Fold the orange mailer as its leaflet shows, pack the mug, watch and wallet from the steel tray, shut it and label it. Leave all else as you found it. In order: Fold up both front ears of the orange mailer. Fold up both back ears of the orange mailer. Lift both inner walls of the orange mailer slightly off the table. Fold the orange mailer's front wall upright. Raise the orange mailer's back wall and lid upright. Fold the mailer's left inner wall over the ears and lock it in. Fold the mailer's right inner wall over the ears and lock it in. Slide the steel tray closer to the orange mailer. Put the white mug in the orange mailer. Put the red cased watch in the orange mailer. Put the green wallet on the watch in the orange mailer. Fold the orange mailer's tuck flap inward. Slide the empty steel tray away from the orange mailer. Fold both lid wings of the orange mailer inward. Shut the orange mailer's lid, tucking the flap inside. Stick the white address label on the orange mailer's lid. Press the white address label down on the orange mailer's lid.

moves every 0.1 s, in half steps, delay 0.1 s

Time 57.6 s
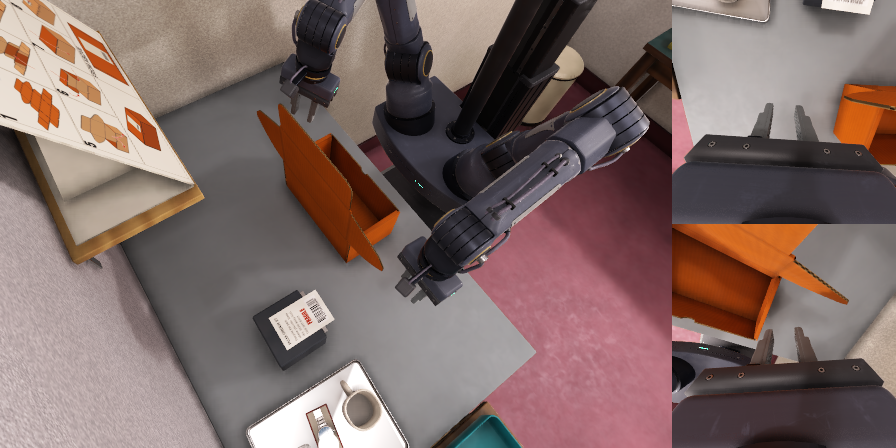C564 R488666402481598503408481534030e530613473 L543688301485598491444500583030e610618354

R489458519505466511500 L427520419490502515500
R488460521505466511500 L426520424490502515500
R484460516505464511500 L428528425488502514500
R479460513505466511528 L433538431488504514500
R476464503505466511500 L453562451490504515500
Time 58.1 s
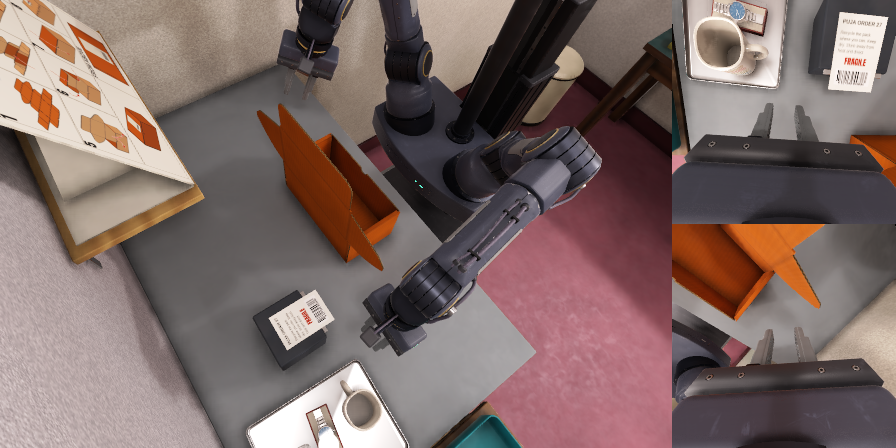C564 R484655407471596500404471501030e532612478 L523695279473595483446500584030e595630342

R470470494505466511500 L475580476491502513500
R468480483505464511500 L492556494494500508500
R465490477505464511500 L498520503
R466496472504464512500
R467500470504466512500
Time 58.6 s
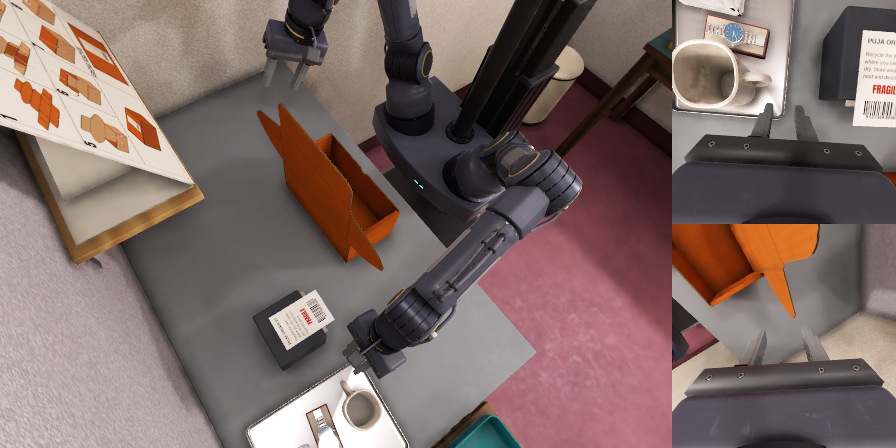C564 R475650403463593493412463469058e529613476 L519707274466591479447500585030e594633339

R465500469505466511500
R469500472505468511500
R481500482503478507500
hold
R502498501499500502500
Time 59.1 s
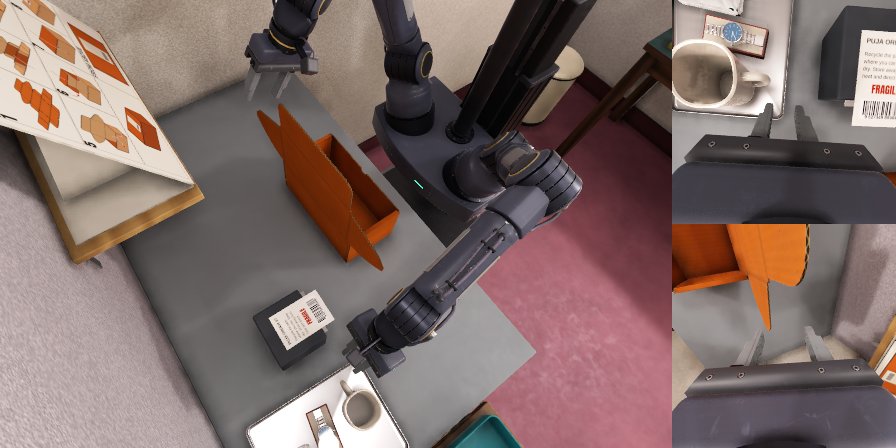C564 R467650396459590487427458446058e526615472 L519707274466591479447500585030e594633339

hold
hold
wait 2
L499498502
R499500504
hold
